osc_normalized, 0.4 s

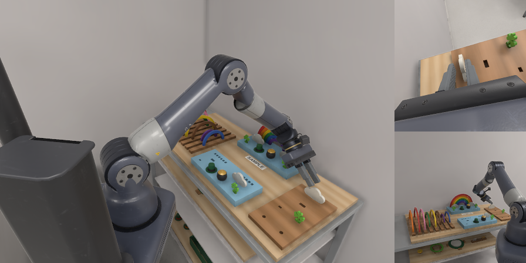R 274 -562 96, -57 -51 -65, -67 75 0, 22. Base. Camera -393 -279 640, 86 15 -49, 17 -99 -1

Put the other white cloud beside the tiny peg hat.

[-0.012, -0.009, -0.042, 0.000, 0.000, 0.000, 0.60, 0.000, 0.000, 0.000]
